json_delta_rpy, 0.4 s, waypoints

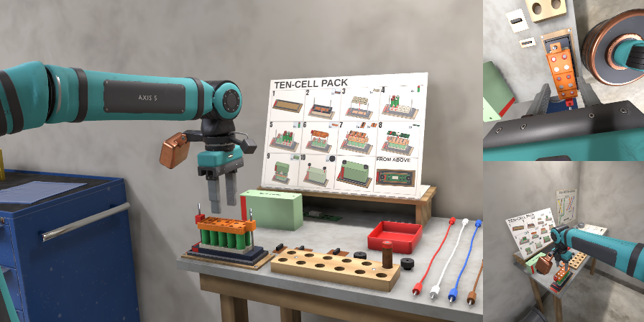R 478 180 123, 0 0 -100, -79 -61 0, 52. Base. Camera 140 -806 412, 36 91 -19, 92 -38 -7

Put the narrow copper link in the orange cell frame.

{"arm": {"position": {"x": 72.5, "y": -14.1, "z": 9.6}, "rotation": {"roll": -0.3, "pitch": -0.2, "yaw": -0.8}, "grip": 0.37}, "base": {"forward": 0.2, "left": -0.1, "turn_left": 0.0}}
